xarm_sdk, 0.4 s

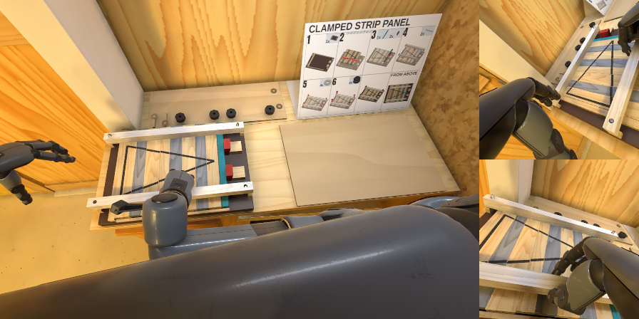R 337 123 91, 4 28 -96, 92 -39 -7, 7, tips 17 30 123, 25 63 125, 6 45 64, -14 42 56. L 400 379 191, 1 0 -100, -78 62 -1, 96, tips 17 13 122, 29 -106 123, 6 -107 125, -18 -107 121. Base. Head -12 63. Camera 112 -13 678, 44 -9 -89, -21 -98 0
right.set_servo_cartesian([337.4, 122.6, 91.2, -175.6, -15.9, 65.8])
right.set_gripper_position(63)
right.move_thumb(16.7, 30.1, 123.2)
right.move_index(24.9, 62.8, 124.7)
right.move_middle(5.6, 44.7, 63.9)
right.move_ring(-13.5, 42.5, 56.4)
left.set_servo_cartesian([400.5, 378.5, 191.0, -179.5, 0.3, -128.3])
left.set_gripper_position(850)
left.move_thumb(16.9, 12.6, 122.0)
left.move_index(29.1, -106.0, 123.5)
left.move_middle(5.6, -106.9, 124.6)
left.move_ring(-18.0, -107.0, 121.0)
base.move(0.0, 0.0, 0.0)
head.move(-12.0, 63.2)

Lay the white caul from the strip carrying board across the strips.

right.set_servo_cartesian([338.1, 122.1, 81.4, -175.6, -15.9, 65.8])
right.set_gripper_position(0)
right.move_thumb(23.8, 61.1, 110.4)
right.move_index(23.1, 33.4, 110.7)
right.move_middle(5.6, 44.2, 64.1)
right.move_ring(-13.4, 42.5, 56.4)
left.set_servo_cartesian([400.2, 378.5, 191.2, -179.5, 0.4, -128.3])
head.move(-12.1, 63.0)
